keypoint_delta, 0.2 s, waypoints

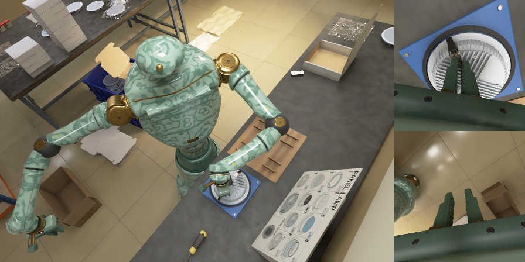R -795 989 181, 0 100 0, -89 0 -45, 20. L -51 1028 341, 0 100 -1, -19 1 98, 7. Base. Camera 1087, -14 83 54, 99 17 0

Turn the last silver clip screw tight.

R500500500 L500500502499501505502501494 B500500500
